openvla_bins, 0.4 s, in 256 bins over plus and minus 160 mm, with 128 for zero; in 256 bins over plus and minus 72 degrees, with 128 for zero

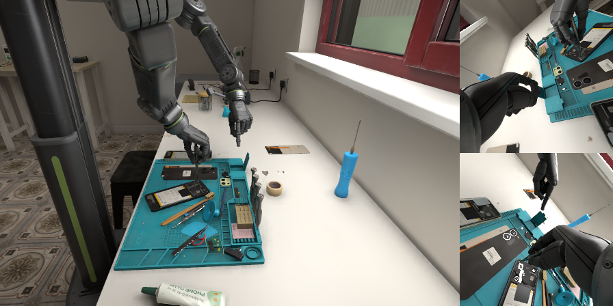R -95 19 729, -6 89 45, 94 -11 33, 2, tips 11 32 105, 20 47 106, 5 46 105, -9 35 52, -18 34 47. L 19 -51 849, -8 89 44, -38 -43 82, 0, tips 28 -65 79, 24 -89 104, 5 -33 54, -8 -32 49, -18 -31 46. Base. Camera 1180, 2 -89 -45

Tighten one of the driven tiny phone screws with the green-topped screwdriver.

129 128 128 129 81 105 0 128 128 128 128 128 128 128 128 128 128 128 128 128 128 128 128 128 128 128 128 128 0 128 128 128 128 128 128 128 128 128 128 128 128 128 128 128 128 128 128
